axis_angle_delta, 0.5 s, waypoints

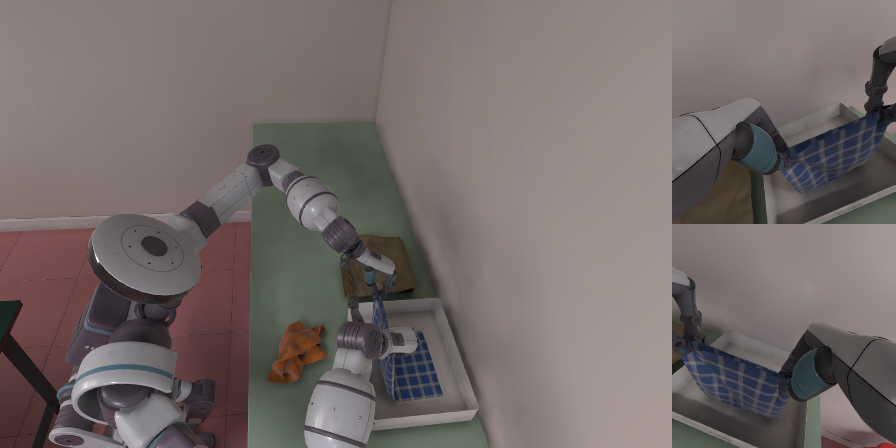R 752 -95 274, 8 28 -96, 100 1 8, 0, tips 16 48 153, 26 63 155, 6 66 156. L 749 95 273, 7 -24 -97, -100 -1 -7, 0, tips 18 -48 154, 26 -64 155, 5 -64 155. Base. Camera 442 -721 1371, 13 72 -69, 99 -12 6

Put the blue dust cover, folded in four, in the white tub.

right position: -4.2 0.0 -5.1; rotation: -0.03 1.00 0.05 3.7; thumb: 0.9 2.7 -1.1; index: 0.3 -1.9 -0.8; middle: 0.0 -1.2 -0.6
left position: -4.3 0.0 -5.1; rotation: -0.03 1.00 -0.03 3.3; thumb: 0.6 -3.0 -1.2; index: 0.3 2.0 -0.8; middle: 0.1 0.8 -0.4
base: 0.0 0.0 0.0
